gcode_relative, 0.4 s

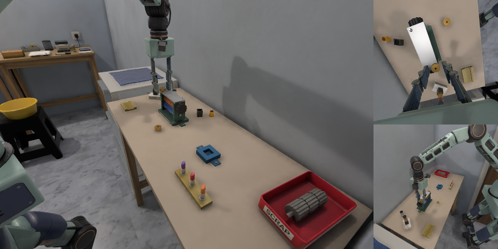R 605 69 125, 0 0 -100, -91 41 0, 41. Base. Camera 94 -440 388, 68 50 -54, 60 -80 1

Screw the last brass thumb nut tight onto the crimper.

G91 G1 X-0.9 Y0.5 Z11.0 A0.0 B0.0 C0.9 S48.0
